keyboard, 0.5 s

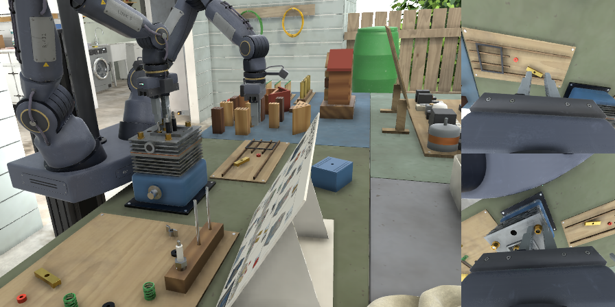R -208 259 1037, 0 100 0, 62 0 78, 20. L 65 308 1151, 0 100 0, -26 0 -96, 26. Base. Camera 462, -2 34 94, 100 5 0

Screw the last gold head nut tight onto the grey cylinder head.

R> a1 q56
